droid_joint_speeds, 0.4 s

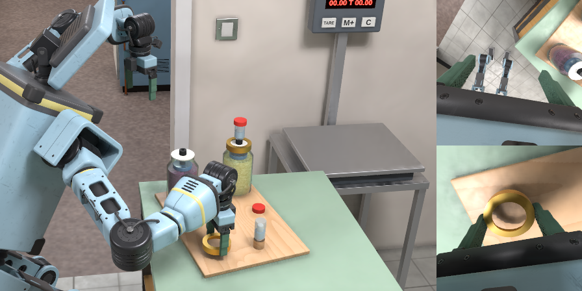R joints -15 70 55 118 81 -102 -151, 322 -546 45, 0 0 -100, 31 95 0, 77. L joints 153 3 -85 81 -60 100 -98, 429 -55 304, 0 0 -100, 0 -100 0, 110. Torso joints 336. Base. Camera -682 -1596 1103, 61 64 -46, 74 -67 4

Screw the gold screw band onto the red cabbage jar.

[0.25, 0.33, 0.28, 0.05, 0.46, -0.43, 0.36, 0.39, 0.00, 0.00, 0.00, 0.00, 0.00, 0.00, 0.00, 0.00, 0.000, 0.000, 0.000, 0.000]
